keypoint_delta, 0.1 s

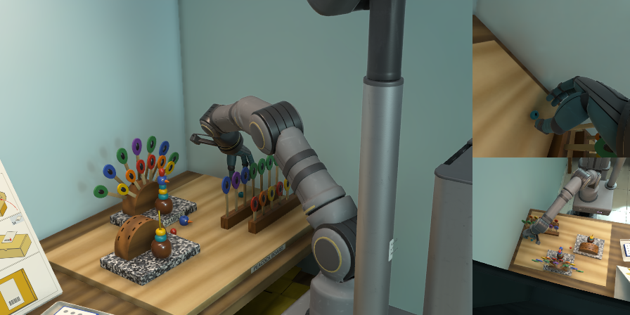R -6 646 1572, 0 100 0, 59 0 81, 37, tips 13 14 104, 18 64 105, 3 63 105. Base. Camera 717, -1 35 94, 100 2 0

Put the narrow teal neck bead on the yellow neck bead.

R501520500504500505496500495t500504500i500497500m500497500 B500500500
